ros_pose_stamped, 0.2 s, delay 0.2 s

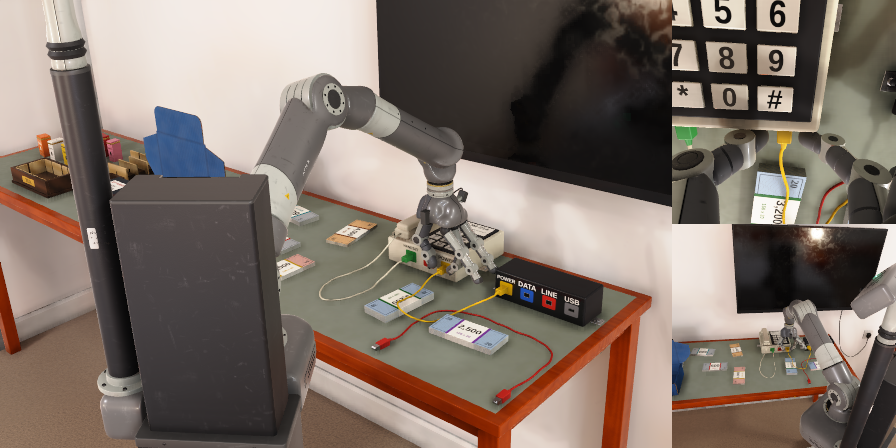R 649 -315 51, 0 -1 -100, -59 -81 1, 30, tips 0 -28 175, 30 123 159, 0 25 178, -30 121 160. Base. Camera -1084 -354 905, 91 15 -40, 14 -99 -5
pose: {position: {x: 0.6490, y: -0.3152, z: 0.0513}, orientation: {x: 0.951, y: -0.308, z: 0.004, w: 0.005}}
gripper: {position: 0.0300}
thumb: {thumb_x: 0.0000, thumb_y: -0.0280, thumb_z: 0.1753}
index: {index_x: 0.0303, index_y: 0.1225, index_z: 0.1590}
middle: {middle_x: 0.0000, middle_y: 0.0254, middle_z: 0.1778}
ring: {ring_x: -0.0303, ring_y: 0.1211, ring_z: 0.1598}
base: {forward: 0.0000, left: 0.0000, turn_left: 0.000}

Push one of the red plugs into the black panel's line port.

pose: {position: {x: 0.6150, y: -0.3027, z: 0.0851}, orientation: {x: 0.992, y: -0.124, z: 0.006, w: 0.005}}
gripper: {position: 0.0305}
thumb: {thumb_x: 0.0000, thumb_y: -0.0282, thumb_z: 0.1752}
index: {index_x: 0.0303, index_y: 0.1250, index_z: 0.1566}
middle: {middle_x: 0.0000, middle_y: 0.0252, middle_z: 0.1777}
ring: {ring_x: -0.0303, ring_y: 0.1241, ring_z: 0.1568}
